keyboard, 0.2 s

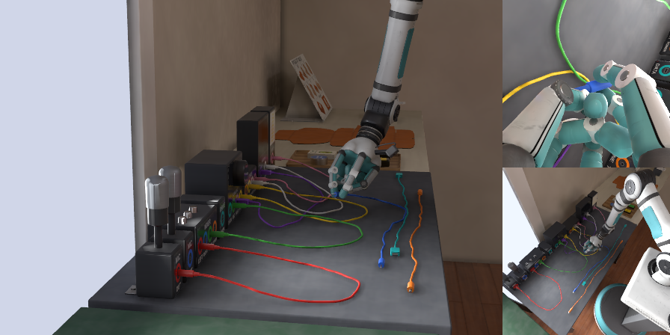R 214 456 1778, -42 73 -53, -89 -21 41, 18, tips 0 14 125, 22 -4 149, 10 15 148, 16 -10 104, 22 8 80. Base. Camera 519, 0 21 98, 100 0 0

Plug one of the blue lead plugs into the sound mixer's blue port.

> a9 f1 s43 z8
